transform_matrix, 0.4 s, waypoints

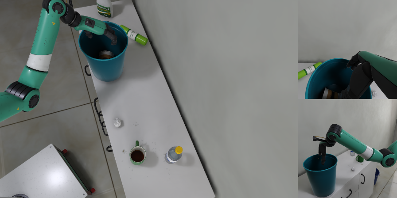R 784 217 300, 22 9 -97, 61 -79 7, 95, tips 22 0 153, 30 116 155, 6 116 155. Camera 434 -419 1161, 33 26 -91, 75 -65 9
matrix: 0.759 0.614 0.218 0.784 0.611 -0.787 0.086 0.217 0.224 0.068 -0.972 0.300; gripper: 0.095; thumb: 0.022 0.000 0.153; index: 0.030 0.116 0.155; middle: 0.006 0.116 0.155

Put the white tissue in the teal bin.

matrix: 0.770 0.456 0.447 0.751 0.438 -0.886 0.149 0.186 0.464 0.081 -0.882 0.338; middle: 0.006 0.116 0.154
